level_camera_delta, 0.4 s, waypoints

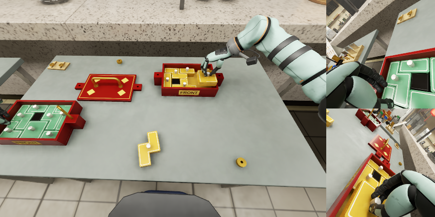R 186 374 428, -5 100 0, -97 -4 23, 7, tips 13 28 104, 21 47 106, 6 48 106. L -536 380 214, 0 100 0, 76 0 -65, 22, tips 12 -22 105, 20 -57 106, 5 -57 105. Base. Camera 472, -1 83 56, 100 1 0

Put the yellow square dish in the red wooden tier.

R501514498500500500493t501507499i498497499m500497499 L500500500t500500500i500500500m500500500 B500500500
